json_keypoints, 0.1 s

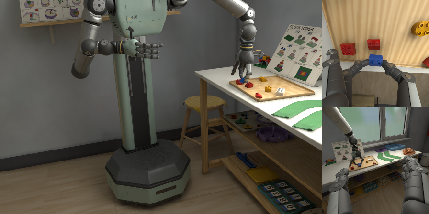R 490 -96 1020, 54 84 -7, 84 -54 -2, 126, tips 0 -75 145, 23 74 147, 0 74 147, -23 74 147. L 542 349 817, -5 -3 -100, 97 -25 -4, 24, tips 0 22 144, 23 -90 139, 0 -20 146, -23 -91 138. Base. Camera 1791 -694 1253, -86 39 -34, 44 90 -7
{"right": {"points": [425.6, -196.8, 1028.7, 429.1, -56.6, 1022.0, 551.7, -136.0, 1018.4], "thumb": [0.0, -75.3, 145.1], "index": [23.0, 73.6, 146.7], "middle": [0.0, 73.6, 146.7], "ring": [-23.0, 73.6, 146.7]}, "left": {"points": [547.6, 353.3, 937.0, 563.6, 343.5, 816.4, 520.7, 354.8, 817.9], "thumb": [0.0, 22.1, 143.7], "index": [23.0, -90.4, 139.1], "middle": [0.0, -20.0, 145.6], "ring": [-23.0, -91.2, 138.3]}, "base": [0.0, 0.0, 0.000]}

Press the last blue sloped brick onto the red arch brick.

{"right": {"points": [425.4, -196.5, 1028.7, 429.1, -56.2, 1021.9, 551.6, -135.7, 1018.5]}, "left": {"points": [511.5, 379.5, 953.4, 521.5, 373.1, 833.0, 491.9, 376.3, 834.1], "thumb": [0.0, -8.8, 128.3], "index": [23.0, -89.1, 139.6], "middle": [0.0, 24.7, 117.0], "ring": [-23.0, -85.1, 142.3]}}
